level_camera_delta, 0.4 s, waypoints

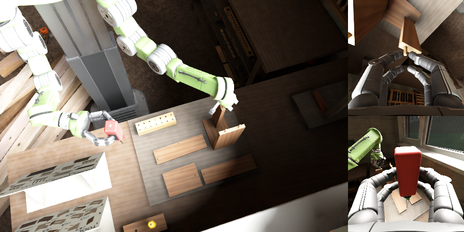R -236 910 320, 97 17 -17, -18 0 -98, 35, tips 18 -23 145, 18 28 147, -18 28 146, -18 -23 145. L 207 1086 518, 23 94 25, -74 0 67, 10, tips 18 13 147, 18 -13 147, -18 -10 146, -18 11 146. Base. Camera 2208, -2 92 38, 100 2 0

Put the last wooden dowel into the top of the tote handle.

R500500500500500500485t500538479i498446467m498446468r499549465 L500480498500500500547t501527500i500475500m500471501r500527501 B500500500
